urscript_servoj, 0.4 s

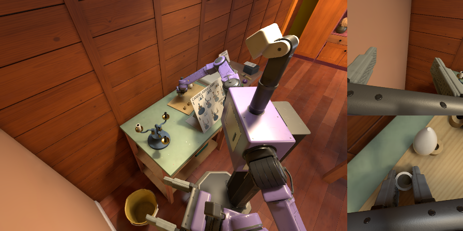R joints 64 94 79 88 39 57 80, 361 -708 46, 11 -51 -86, -98 -21 0, 26. L joints 145 120 77 138 80 55 -17, 433 363 546, 94 -34 -7, -35 -93 -13, 94. Torso joints 835. Base. Camera 380 496 1001, 3 -69 -72, -100 -1 -4
servoj([1.1133, 1.6459, 1.3851, 1.5350, 0.6743, 1.0003, 1.4049]) # right
rq_move(184) # right
servoj([2.5271, 2.0899, 1.3468, 2.4006, 1.3880, 0.9582, -0.2963]) # left
rq_move(0) # left
set_torso([0.835])
set_base([0.000, 0.000, 0.0000])

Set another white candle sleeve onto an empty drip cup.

servoj([1.1258, 1.6681, 1.3986, 1.5590, 0.6730, 1.0213, 1.3742]) # right
rq_move(192) # right
servoj([2.5273, 2.0912, 1.3475, 2.4007, 1.3890, 0.9589, -0.2977]) # left
